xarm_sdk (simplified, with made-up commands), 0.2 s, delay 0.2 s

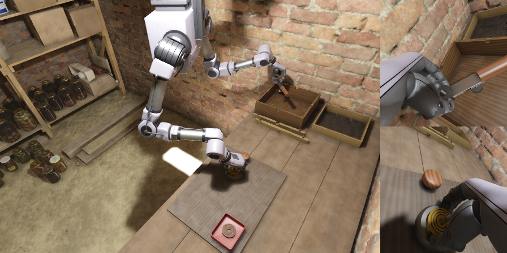R 326 -283 44, 0 1 -100, 87 50 0, 51, tips 15 14 124, 24 81 126, 5 80 125, -12 43 55, -28 40 50. L 506 360 187, 3 -6 -100, -91 -42 -1, 22, tips 15 -28 125, 22 -65 124, 5 -65 124, -12 -43 56, -28 -40 51. Base. Camera 378 -1013 982, -25 70 -66, 96 27 -8
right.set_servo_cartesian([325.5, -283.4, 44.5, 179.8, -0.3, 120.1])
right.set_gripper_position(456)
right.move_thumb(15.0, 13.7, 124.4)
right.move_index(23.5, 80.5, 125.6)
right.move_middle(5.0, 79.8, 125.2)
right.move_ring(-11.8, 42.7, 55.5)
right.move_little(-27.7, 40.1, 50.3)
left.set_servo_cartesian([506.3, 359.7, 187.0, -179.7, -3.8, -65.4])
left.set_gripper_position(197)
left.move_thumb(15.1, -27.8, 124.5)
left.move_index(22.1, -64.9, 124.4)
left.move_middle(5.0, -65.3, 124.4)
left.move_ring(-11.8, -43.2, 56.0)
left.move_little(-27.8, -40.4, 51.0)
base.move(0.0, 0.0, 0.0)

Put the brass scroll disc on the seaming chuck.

right.set_servo_cartesian([324.5, -283.4, 43.1, 179.8, -0.4, 120.1])
right.set_gripper_position(602)
right.move_thumb(15.0, 6.5, 124.5)
right.move_index(23.7, 85.6, 125.6)
right.move_middle(5.0, 92.3, 125.6)
right.move_ring(-11.6, 40.8, 64.0)
right.move_little(-27.5, 38.2, 57.7)
left.set_servo_cartesian([506.3, 359.8, 187.6, -179.7, -3.9, -65.4])
left.set_gripper_position(67)
left.move_thumb(19.1, -56.9, 114.2)
left.move_index(21.1, -49.9, 118.9)
left.move_middle(5.0, -53.2, 120.1)
left.move_ring(-11.7, -43.3, 56.1)
left.move_little(-27.6, -40.5, 51.0)
base.move(-0.1, -0.1, 0.0)
